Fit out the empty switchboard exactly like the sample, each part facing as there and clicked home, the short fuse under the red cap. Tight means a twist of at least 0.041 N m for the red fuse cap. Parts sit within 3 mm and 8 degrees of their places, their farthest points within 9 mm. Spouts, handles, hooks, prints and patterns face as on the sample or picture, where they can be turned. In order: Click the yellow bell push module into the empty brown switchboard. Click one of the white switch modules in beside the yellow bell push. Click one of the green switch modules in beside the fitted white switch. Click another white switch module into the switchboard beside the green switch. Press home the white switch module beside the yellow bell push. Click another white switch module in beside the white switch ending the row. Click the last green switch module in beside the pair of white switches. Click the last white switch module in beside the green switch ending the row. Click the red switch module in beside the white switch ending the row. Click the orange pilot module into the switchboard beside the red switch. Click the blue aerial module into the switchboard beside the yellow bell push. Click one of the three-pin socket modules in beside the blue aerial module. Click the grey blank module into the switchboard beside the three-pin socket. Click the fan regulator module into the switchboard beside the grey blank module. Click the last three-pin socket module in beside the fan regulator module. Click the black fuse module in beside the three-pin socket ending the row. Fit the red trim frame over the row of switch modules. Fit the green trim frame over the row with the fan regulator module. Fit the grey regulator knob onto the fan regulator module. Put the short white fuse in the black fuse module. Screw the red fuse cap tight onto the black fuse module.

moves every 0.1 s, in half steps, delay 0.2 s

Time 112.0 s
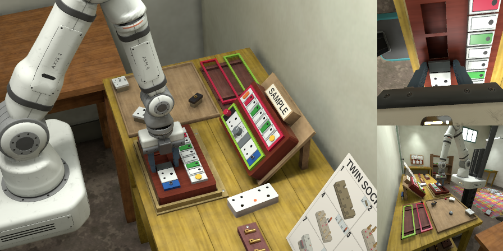C541 R468798547499600500595501530051e444649538

R500476500
R497466505
R493464517500500500509
R481476551500498500500
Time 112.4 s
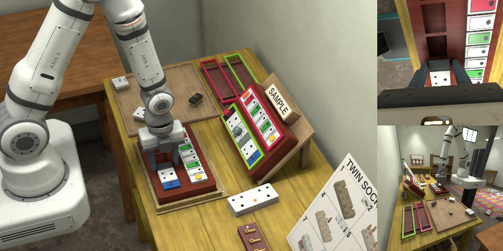C541 R468795547499600500596501530050e442647537

R467490585
R454500616500498500500
R448500631500498500500
R444498638501496502500
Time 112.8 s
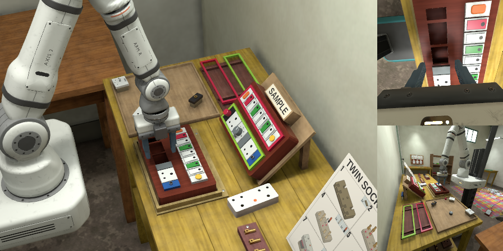C541 R464790556500600500595500530059e435644541

R445498640503496501500
R445500640503496501500
R444500638
R445500640501498502500
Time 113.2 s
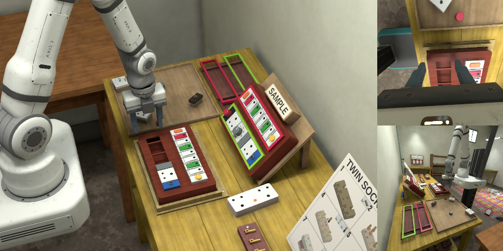C541 R454790583500600499595500533059e428646555

R445498640503496501500
R445498640
R444500638502496499500
R444502638
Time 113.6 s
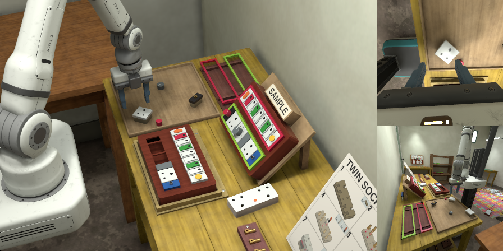C541 R444790610500600500594501535059e421651569

R448506635501498502500
R455518618501498502500
R465532593
R478534556
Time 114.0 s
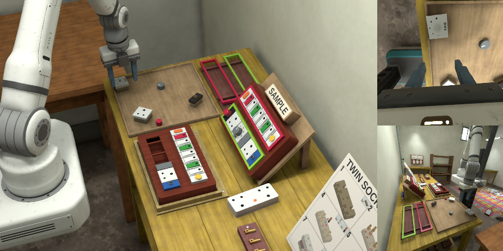C541 R433791638500600500593500536059e414658583

R491524524
R499510504
R502504499
hold
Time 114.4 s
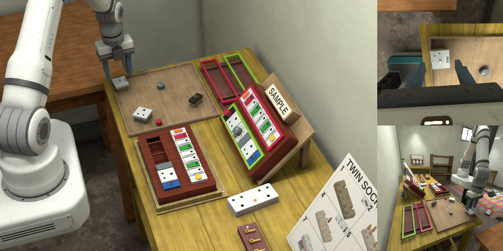C541 R428796651500600499593501537059e412667591

hold
hold
R500510500500498500500
R500520500500496500500
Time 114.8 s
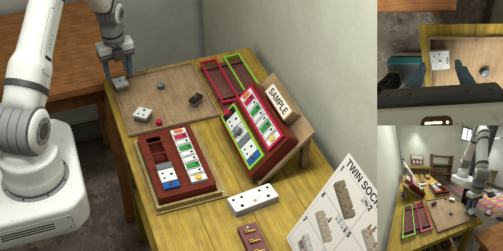C541 R428797651499600500593501537059e412667592

R501526502
R501524502
R500518500
R499510498502500499460
